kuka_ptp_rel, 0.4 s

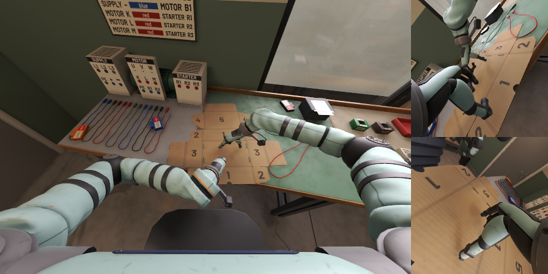R joints 56 49 -67 89 115 -60 -38, 454 -118 872, 0 -1 -100, -2 100 -1, 61, tips 13 -10 103, 13 89 104, 5 36 63. L joints 50 21 -78 127 44 -117 115, 306 -51 923, 13 -6 -99, -90 41 -14, 24, tips 13 -14 90, 13 -65 91, 5 -36 62. Torso joints 311. Base. Head 0 50. Camera 101 -1 1432, 59 0 -81, 0 -100 0

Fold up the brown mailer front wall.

R: PTP_REL {A1 -0.96, A2 -1.07, A3 -0.11, A4 -1.66, A5 -0.44, A6 0.57, A7 -1.56}
R: GRIP(60.5)
L: PTP_REL {A1 -2.38, A2 -0.52, A3 -6.13, A4 -2.74, A5 -7.46, A6 3.92, A7 1.51}
L: GRIP(25.8)
L: SET_thumb({thumb_x 0.0, thumb_y 4.2, thumb_z -0.2})
L: SET_index({index_x 0.4, index_y -3.0, index_z 0.3})
L: SET_middle({middle_x 0.0, middle_y 0.1, middle_z 1.7})
